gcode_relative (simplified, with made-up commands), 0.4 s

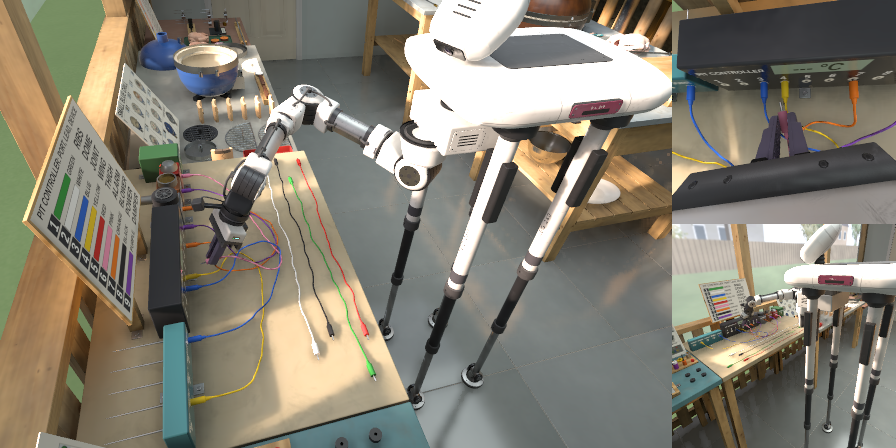R 808 75 98, 49 10 -87, 18 -98 -1, 12. Base. Camera 766 849 882, -25 -70 -67, -96 29 5

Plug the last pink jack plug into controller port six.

G91 G1 X16.7 Y-21.9 Z-13.5 A-0.3 B-0.1 C-8.1 S0.3
